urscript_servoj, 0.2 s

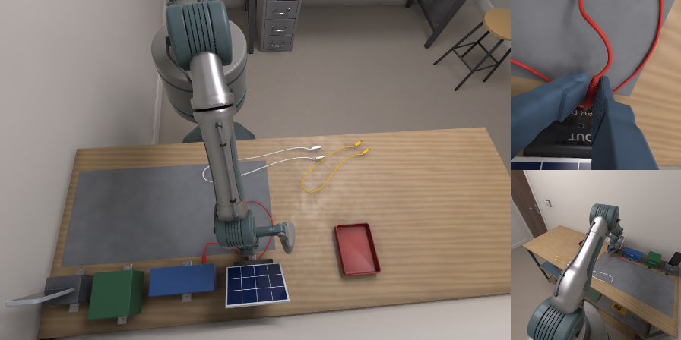R joints 7 58 74 13 48 -1, 709 -38 42, 3 17 -99, 25 95 17, 10. Torso joints 253. Base. Camera 815 -99 852, -37 17 -91, 33 94 4
servoj([0.1182, 1.0136, 1.2868, 0.2332, 0.8372, -0.0173])
rq_move(228)
set_torso([0.253])
set_base([0.000, 0.000, 0.0000])

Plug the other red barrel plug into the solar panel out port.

servoj([0.1180, 1.0185, 1.2773, 0.2315, 0.8416, -0.0154])
rq_move(238)
set_base([0.000, 0.000, -0.0002])
